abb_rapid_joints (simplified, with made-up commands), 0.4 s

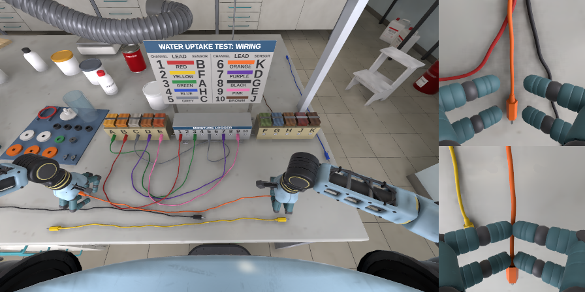R joints 24 59 -60 130 48 -87 67, 307 -199 44, 0 -1 -100, 100 -7 0, 0, tips 19 -6 109, 19 8 109, -19 9 109, -19 -9 109. L joints 11 92 -51 104 81 -51 -1, 324 472 18, 0 0 -100, -95 30 0, 20, tips 19 18 109, 19 -18 109, -19 -17 109, -19 18 109. Torso joints 856. Base. Head 0 56. Camera 123 1 644, 56 0 -83, 0 -100 0
T_ROB_R: MoveAbsJ [24.2,59.0,-59.9,129.8,48.1,-86.6,67.4], v10, fine, tool0;
T_ROB_R: g_MoveTo 0.0;
T_ROB_R: Set_thumb [18.6,-6.4,108.5];
T_ROB_R: Set_index [18.6,7.9,108.6];
T_ROB_R: Set_middle [-18.6,9.2,109.1];
T_ROB_R: Set_ring [-18.6,-8.6,109.0];
T_ROB_L: MoveAbsJ [11.1,91.6,-50.8,103.9,80.8,-51.2,-1.4], v10, fine, tool0;
T_ROB_L: g_MoveTo 19.8;
T_ROB_L: Set_thumb [18.6,17.8,109.2];
T_ROB_L: Set_index [18.6,-18.3,108.6];
T_ROB_L: Set_middle [-18.6,-17.4,109.0];
T_ROB_L: Set_ring [-18.6,18.2,108.8];
Set_torso [855.9];
Set_base [0.0,0.0,0.0];
Set_head [0.0,56.2];

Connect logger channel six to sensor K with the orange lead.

T_ROB_R: Set_thumb [18.6,-4.3,107.2];
T_ROB_R: Set_index [18.6,5.2,106.9];
T_ROB_R: Set_middle [-18.6,5.6,107.1];
T_ROB_R: Set_ring [-18.6,-5.1,107.1];
T_ROB_L: MoveAbsJ [10.1,86.8,-51.6,99.6,78.0,-49.9,-1.9], v80, fine, tool0;
T_ROB_L: g_MoveTo 13.4;
T_ROB_L: Set_thumb [18.6,14.1,108.2];
T_ROB_L: Set_index [18.6,-13.8,107.3];
T_ROB_L: Set_middle [-18.6,-12.9,107.6];
T_ROB_L: Set_ring [-18.6,13.7,107.4];
Set_base [0.1,0.2,0.0];
Set_head [0.2,56.1];
